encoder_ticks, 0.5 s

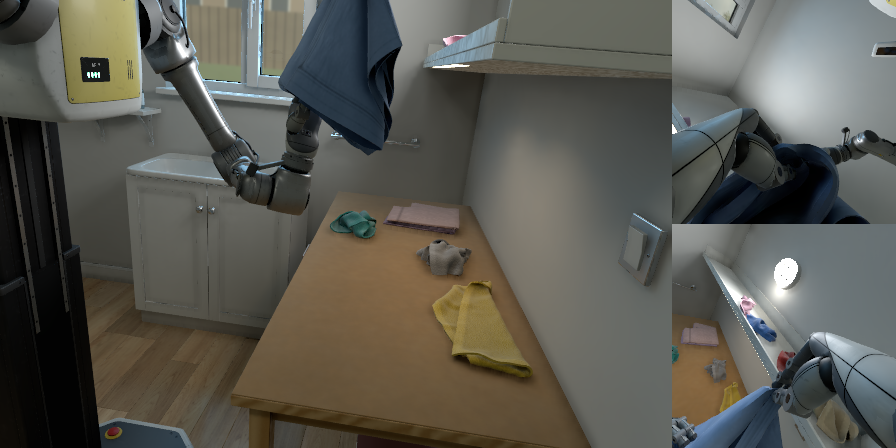R joints 126 61 -86 120 86 -50 61, 570 23 1564, 20 17 -96, 75 60 26, 0, tips 17 38 133, 24 51 135, 6 50 135, -11 51 132. L joints 22 22 -56 107 43 82 5, 492 57 1332, 33 -50 80, 13 -82 -56, 2, tips 16 -36 135, 25 -54 136, 7 -55 137, -11 -53 131. Torso joints 938. Base. Camera 652 -802 1363, -10 94 -33, 99 14 8
3483,2741,1074,3408,3032,1482,2740,0,17,38,133,24,51,135,6,50,135,-11,51,132,2303,2297,1407,3265,2534,2982,2103,2,16,-36,135,25,-54,136,7,-55,137,-11,-53,131,938,0,0,2048

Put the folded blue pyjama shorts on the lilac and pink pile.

3478,2735,1037,3456,2930,1471,2865,0,20,68,120,20,33,126,5,41,130,-11,51,132,2241,2390,1423,3356,2619,2890,2122,0,21,-74,118,19,-33,126,6,-43,130,-11,-52,131,938,0,0,2048
